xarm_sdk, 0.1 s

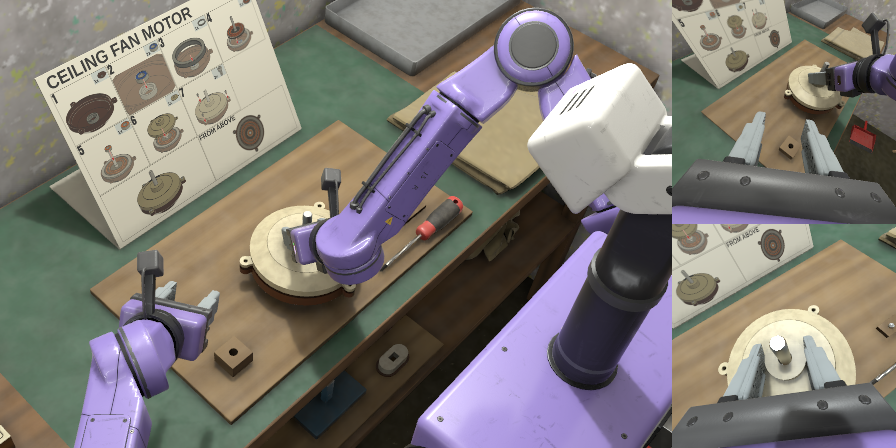R 513 -120 924, 65 -34 -68, -46 -89 1, 48. L 485 132 1026, 40 -73 -55, -87 -49 1, 46. Base. Camera -27 532 1924, 39 -53 -75, -74 -66 8
right.set_servo_cartesian([512.7, -120.1, 923.9, 179.4, -47.2, -26.8])
right.set_gripper_position(430)
left.set_servo_cartesian([485.0, 132.2, 1026.0, 179.0, -56.4, -60.0])
left.set_gripper_position(415)
base.move(0.0, 0.0, 0.0)

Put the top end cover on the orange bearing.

right.set_servo_cartesian([512.9, -120.0, 917.7, 179.4, -47.3, -26.8])
right.set_gripper_position(339)
left.set_servo_cartesian([484.6, 132.1, 1026.2, 179.0, -56.4, -60.0])
